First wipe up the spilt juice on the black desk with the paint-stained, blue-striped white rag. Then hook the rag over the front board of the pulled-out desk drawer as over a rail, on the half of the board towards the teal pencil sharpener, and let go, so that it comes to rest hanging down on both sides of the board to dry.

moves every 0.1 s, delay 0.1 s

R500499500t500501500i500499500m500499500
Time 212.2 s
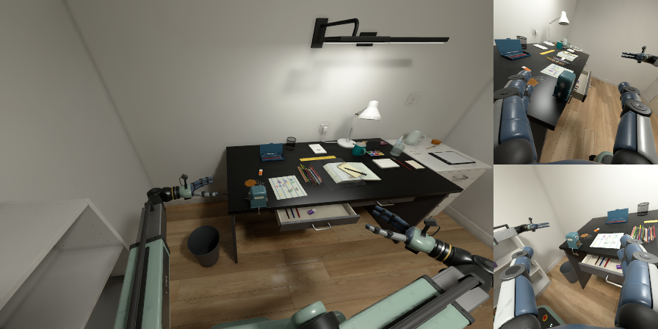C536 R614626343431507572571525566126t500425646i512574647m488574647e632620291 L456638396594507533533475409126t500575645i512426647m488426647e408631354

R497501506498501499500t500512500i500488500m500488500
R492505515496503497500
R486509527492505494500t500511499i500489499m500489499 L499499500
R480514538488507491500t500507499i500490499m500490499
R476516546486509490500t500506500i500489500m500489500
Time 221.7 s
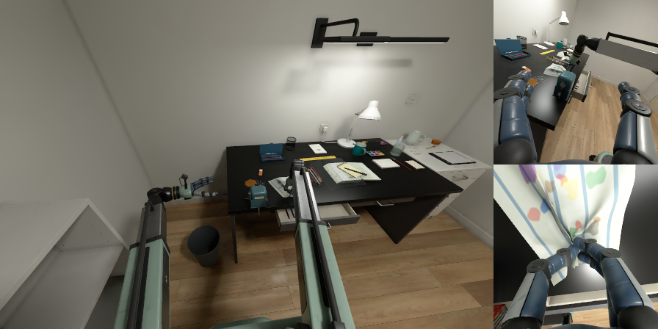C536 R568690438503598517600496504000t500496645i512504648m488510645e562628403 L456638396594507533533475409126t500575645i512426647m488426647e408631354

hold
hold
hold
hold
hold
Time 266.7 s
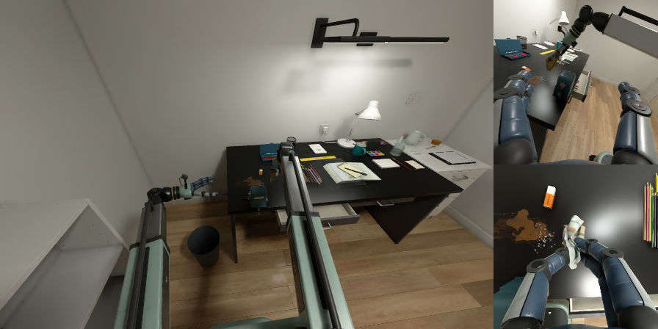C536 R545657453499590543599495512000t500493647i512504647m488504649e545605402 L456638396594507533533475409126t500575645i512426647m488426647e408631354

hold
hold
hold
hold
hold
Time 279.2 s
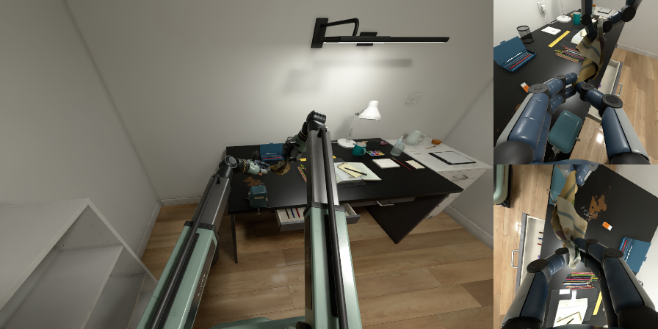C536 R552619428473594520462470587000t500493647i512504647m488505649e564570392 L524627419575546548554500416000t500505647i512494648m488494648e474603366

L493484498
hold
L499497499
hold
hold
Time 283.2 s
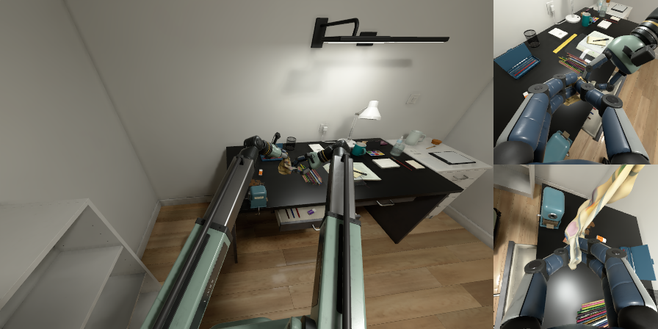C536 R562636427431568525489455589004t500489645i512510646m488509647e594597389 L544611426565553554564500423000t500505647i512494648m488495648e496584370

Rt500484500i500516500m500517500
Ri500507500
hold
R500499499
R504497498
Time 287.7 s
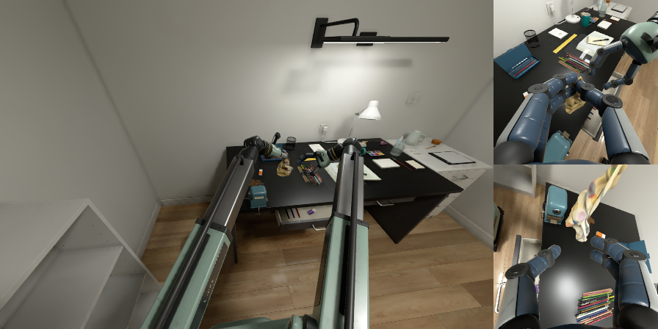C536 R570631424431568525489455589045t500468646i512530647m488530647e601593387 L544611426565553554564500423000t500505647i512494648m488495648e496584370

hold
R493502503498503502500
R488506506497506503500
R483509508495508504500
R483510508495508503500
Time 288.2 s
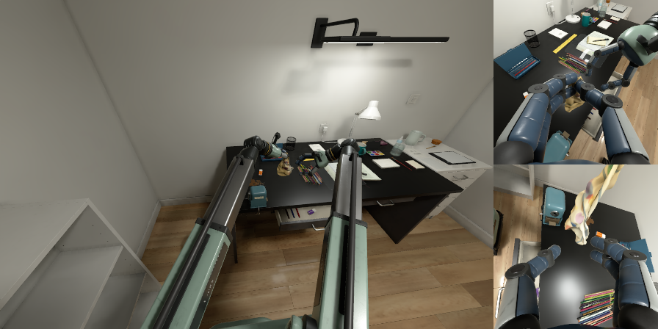C536 R568632426431567527493457590045t500468646i512530647m488530647e600594387 L544611426565553554564500423000t500505647i512494648m488495648e496584370

R483511508
R483512507
R484512507
R486511505
R491507504500501500500
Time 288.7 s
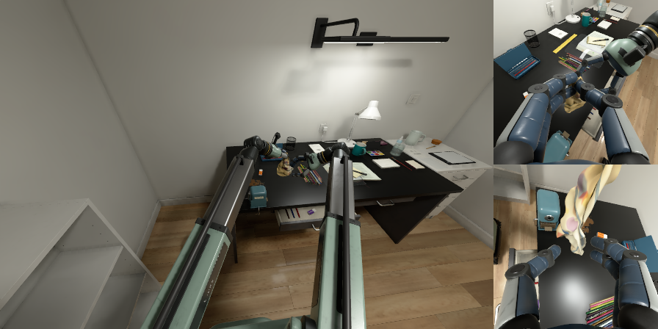C536 R561638429431567528499461592045t500468646i512530647m488530647e594599389 L544611426565553554564500423000t500505647i512494648m488495648e496584370

R495503501
R498500500
hold
hold
hold
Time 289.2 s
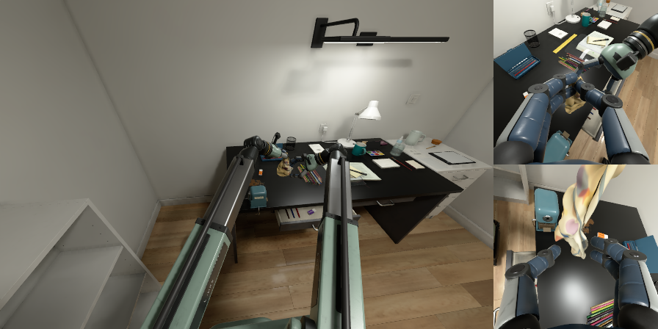C536 R560639430431567528500461592045t500468646i512530647m488530647e592601389 L544611426565553554564500423000t500505647i512494648m488495648e496584370

hold
R496499502t500501500
R494500503t500505500i500495500m500495500
R494500503
Rt500505500i500495500m500495500
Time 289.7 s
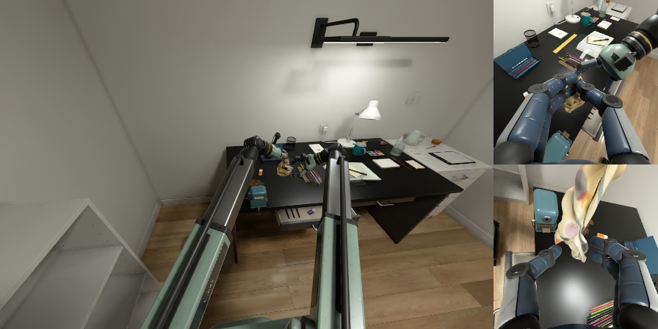C536 R558640431431567528500461592041t500470646i512528647m488528647e591601390 L544611426565553554564500423000t500505647i512494648m488495648e496584370

Rt500505500i500495500m500495500
Rt500505500i500495500m500495500
Rt500505500i500495500m500495500
Rt500505500i500495500m500495500
Rt500505500i500495500m500495500
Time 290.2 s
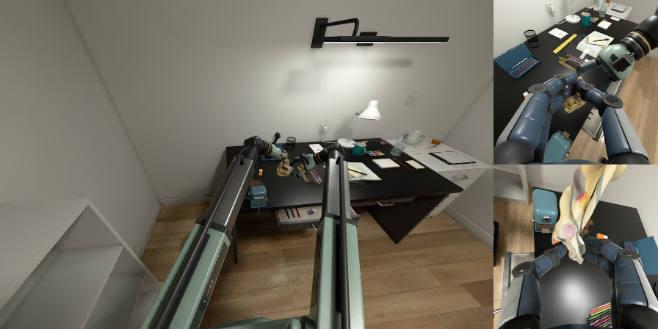C536 R558640431431567528500461592026t500478646i512521647m488521647e591601390 L544611426565553554564500423000t500505647i512494648m488495648e496584370

Rt500505500i500495500m500495500
Rt500505500i500495500m500495500
Rt500505500i500495500m500495500
Rt500505500i500495500m500495500
Rt500505500i500495500m500495500
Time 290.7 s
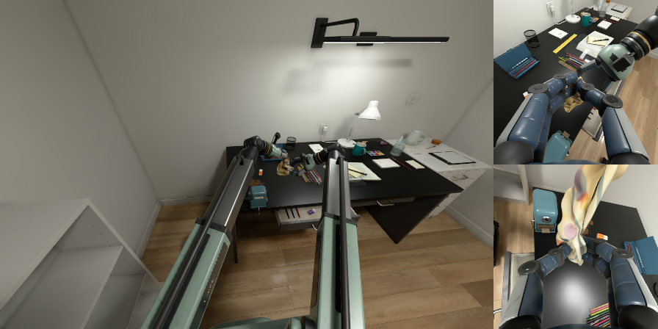C536 R558640431431567528500461592012t500485646i512514647m488514647e591601390 L544611426565553554564500423000t500505647i512494648m488495648e496584370

Rt500505500i500495500m500495500
Rt500505500i500495500m500495500
Rt500505500i500494500m500495500
Rt500505500i500494500m500495500
Rt500505500i500494500m500495500
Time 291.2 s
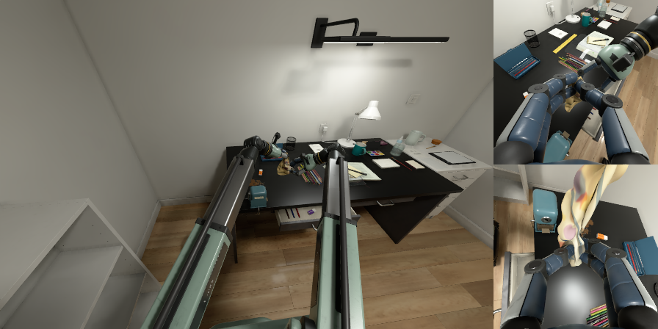C536 R558640431431567528500461592000t500492646i512507647m488507647e591601390 L544611426565553554564500423000t500505647i512494648m488495648e496584370

Rt500506499i500494499m500494499
Rt500503499i500497499m500498499
Rt500507497i500493497m500495498
Rt500510495i500491496m500492497
Rt500512494i500489495m500491496
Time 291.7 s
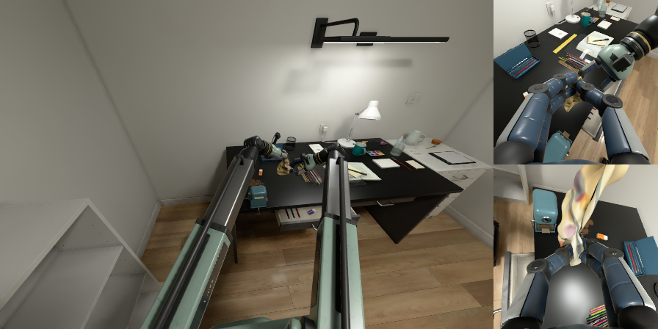C536 R558640431431567528500461592000t500493647i512506648m488506647e591601390 L544611426565553554564500423000t500505647i512494648m488495648e496584370

hold
Rm500491496
hold
hold
hold
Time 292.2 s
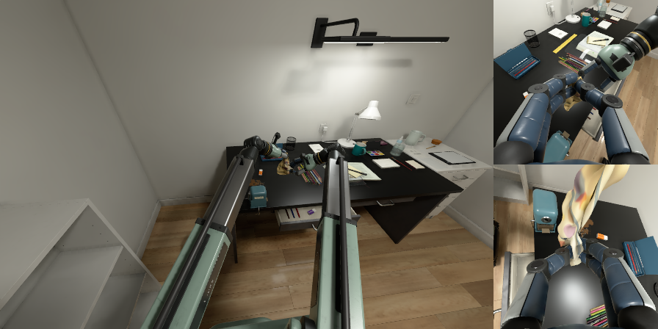C536 R558640431431567528500461592000t500493647i512506648m488505647e591601390 L544611426565553554564500423000t500505647i512494648m488495648e496584370

hold
hold
hold
R504499499500499502500 L497498500
R509498499501499504500 L494498500
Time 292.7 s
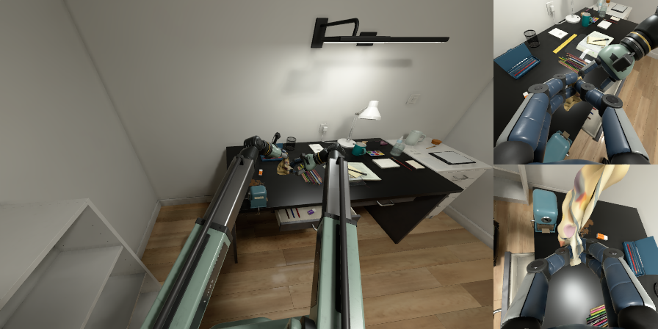C536 R558640431431567528500461592000t500493647i512506648m488505647e591601390 L544611426565553554564500423000t500505647i512494648m488495648e496584370

R515497498501499505500 L492498501
R518497498501500506500 L490498501
R520497497501500507500 L489498501
R520498497501499507500 L489497501
R517498497501499506500 L491498501
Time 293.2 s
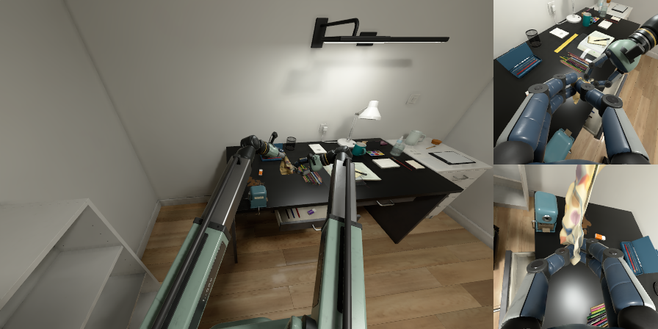C536 R565639430425560529503460591000t500493647i512506648m488505647e599604390 L541610426565553554564500423000t500505647i512494648m488495648e494584370

R514498497501500505500 L492497501
R509498498 L494498501
hold
hold
hold
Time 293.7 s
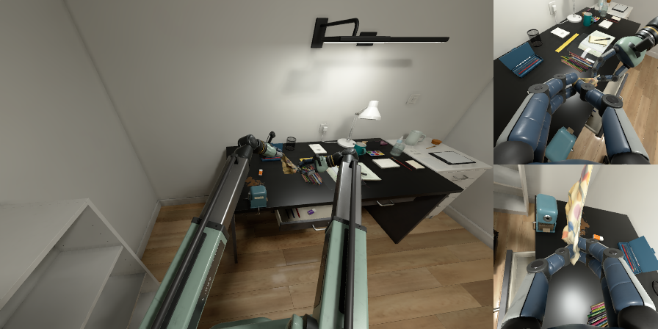C536 R570638429422555529505459591000t500493647i512506648m488505647e606606389 L539610427565553554564500423000t500505647i512495648m488495648e491584371

hold
hold
hold
hold
hold
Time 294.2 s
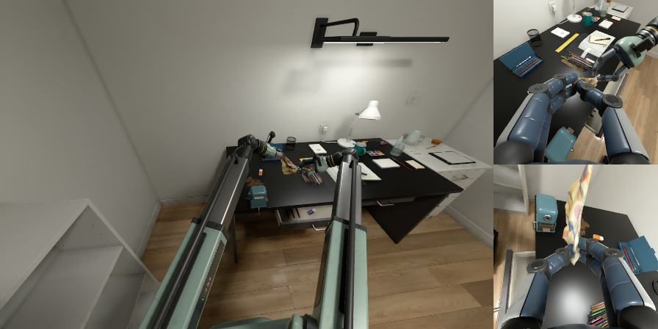C536 R570638429422556529505459591000t500493647i512506648m488505647e606606389 L539610427565553554564500423000t500505647i512495648m488495648e491584371

hold
hold
hold
hold
hold
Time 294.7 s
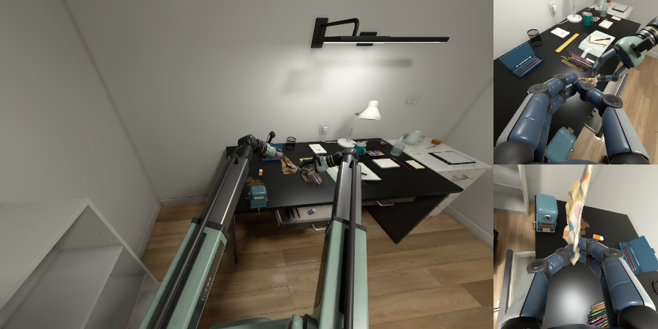C536 R570638429422556529505459591000t500493647i512506648m488506647e606606389 L539610427565553554564500423000t500505647i512495648m488495648e491584371

hold
hold
hold
hold
hold
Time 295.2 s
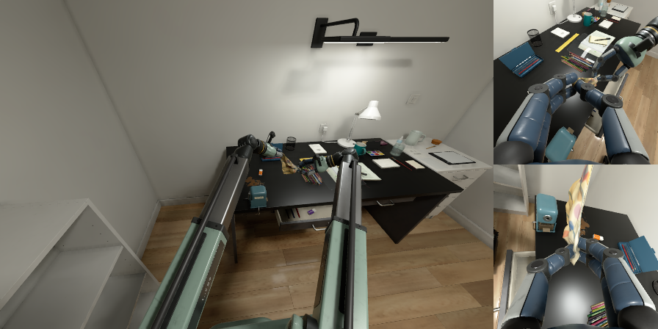C536 R570638429422556529505459591000t500493646i512506648m488506647e606606389 L539610427565553554564500423000t500505647i512495648m488495648e491584371

hold
hold
hold
hold
hold
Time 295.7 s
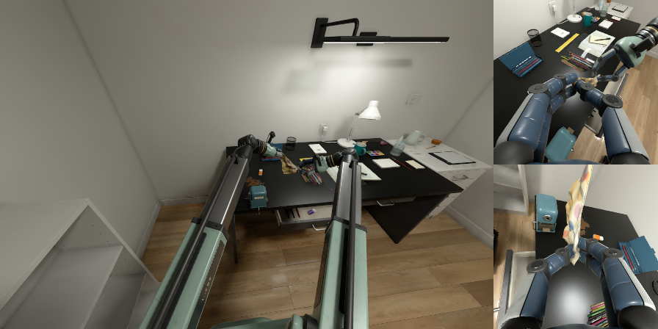C536 R570638429422556529505459591000t500493646i512506648m488506647e606606389 L539610427565553554564500423000t500505647i512495648m488495648e491584371

hold
hold
hold
hold
hold
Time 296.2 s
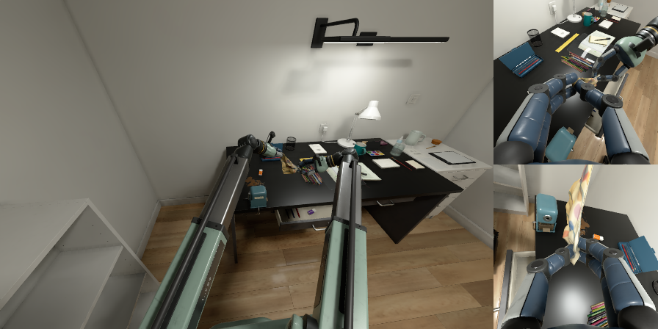C536 R570638429422556529505459591000t500493646i512506648m488506647e606606389 L539610427565553554564500423000t500505647i512495648m488495648e491584371

hold
hold
hold
hold
hold
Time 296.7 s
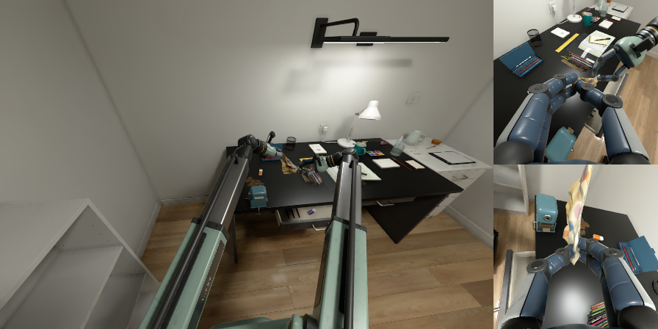C536 R570638429422556529505459591000t500493646i512506648m488506647e606606389 L539610427565553554564500423000t500505647i512495648m488495648e491584371

hold
hold
hold
hold
hold
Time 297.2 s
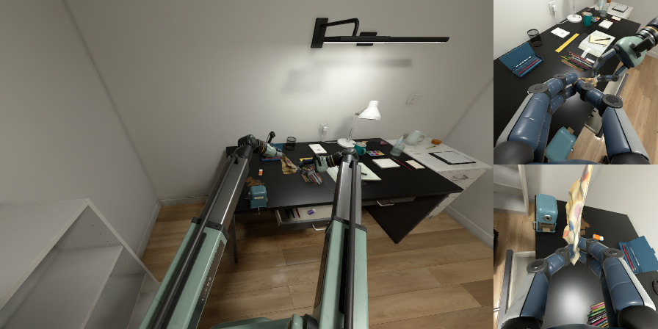C536 R570638429422556529505459591000t500493646i512506648m488506647e606606389 L539610427565553554564500423000t500505647i512495648m488495648e491584371

hold
hold
hold
hold
hold
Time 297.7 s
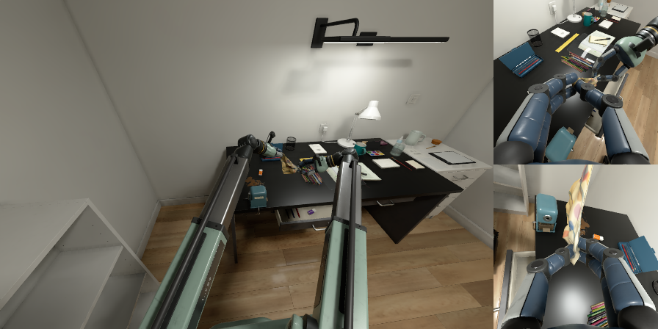C536 R570638429422556529505459591000t500493646i512506648m488506647e606606389 L539610427565553554564500423000t500505647i512495648m488495648e491584371

hold
hold
hold
hold
hold
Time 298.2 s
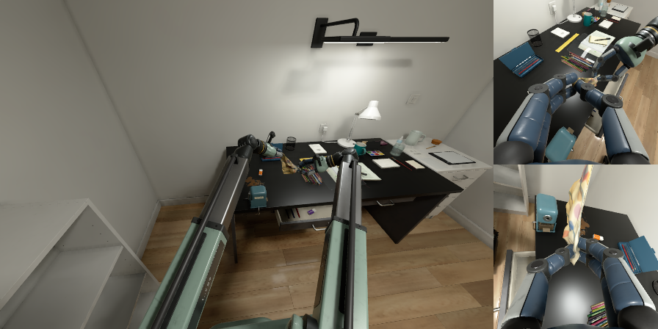C536 R570638429422556529505459591000t500493646i512506648m488506647e606606389 L539610427565553554564500423000t500505647i512495648m488495648e491584371

hold
hold
hold
hold
hold
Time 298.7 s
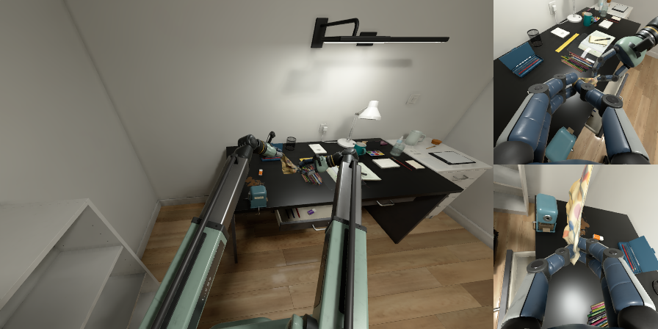C536 R570638429422556529505459591000t500493646i512506648m488506647e606606389 L539610427565553554564500423000t500505647i512495648m488495648e491584371

hold
hold
hold
hold
hold
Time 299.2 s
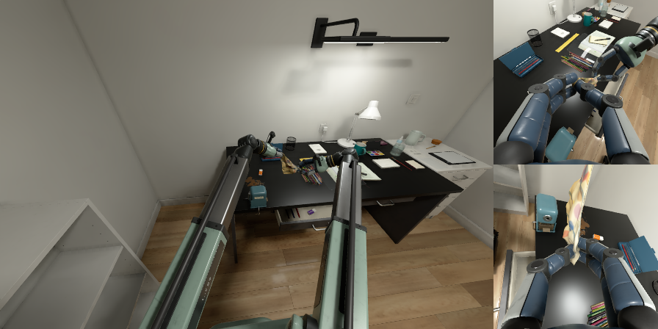C536 R570638429422556529505459591000t500493646i512506648m488506647e606606389 L539610427565553554564500423000t500505647i512495648m488495648e491584371

R498495501500500498500 L490505504
R496492502499501496500 L482512508501500499500
R494488502498502494500 L473519513501499498500
R493486502498503493500 L472523515502499498500
R492485501498503492500 L472528517502499498500
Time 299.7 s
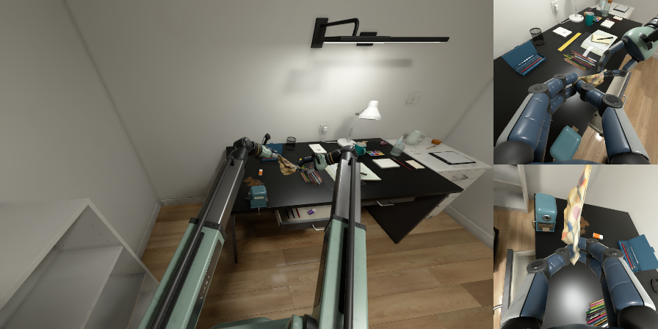C536 R569636430425560529504460592000t500493646i512506648m488506647e604603390 L533615430566552555564500423000t500505647i512495648m488495648e487587372

R491484502498503492500 L475532518502499498500
R490483502498503491500 L479536519502498498500
R490482502498504491500 L485538518502498498500
R489482502498504490500 L492540518502498498500
R490482502498504490500 L499541516502498498500
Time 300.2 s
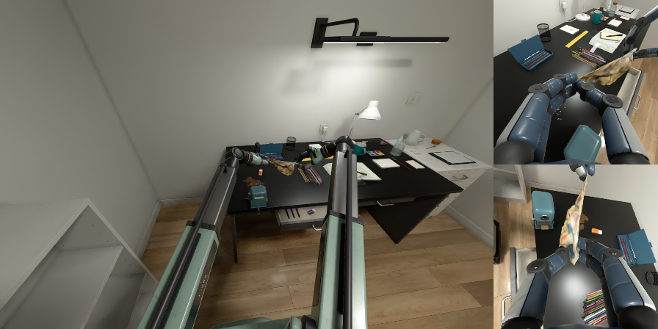C536 R565630431435569531504462593000t500493646i512506648m488506647e596592389 L524630438566548558566500424000t500505647i512495648m488495648e479601378

R490482502497504490500 L507539515502498498500
R490482502497504491500 L513537513502498498500
R490482501497504491500 L519533511502499498500
R490483501498503491500 L524529508502499498500
R491483501498503491500 L527524506502499498500
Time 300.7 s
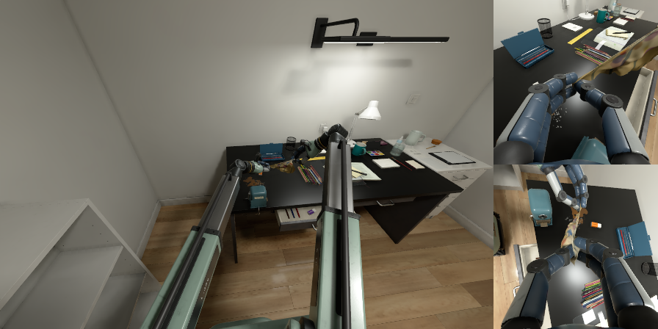C536 R561623432448579532504466594000t500493646i512506648m488505647e586581390 L529646444566544560567500426000t500505647i512495648m488495648e482617383

R492484502498503492500 L529519503502498498500
R492485502498503493500 L529515502501498498500
R494488501499503494500 L526510501
R495491500 L518505500501499499500
hold
